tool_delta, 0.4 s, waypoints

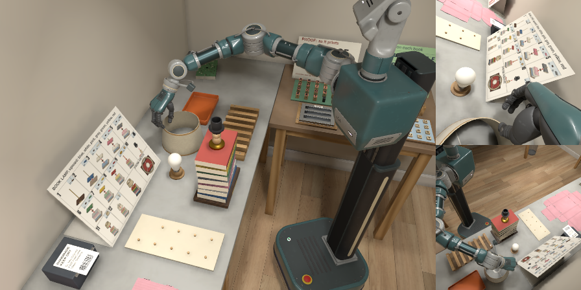R -225 897 1073, 3 100 0, -72 2 -69, 24, tips 15 27 124, 24 66 125, 6 67 126, -10 40 66, -22 39 60. Base. Camera 1054, -1 69 72, 100 1 0

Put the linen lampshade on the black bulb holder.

R494500555500500500501t500500500i500500500m500500500r499500500l501500500 B500500500
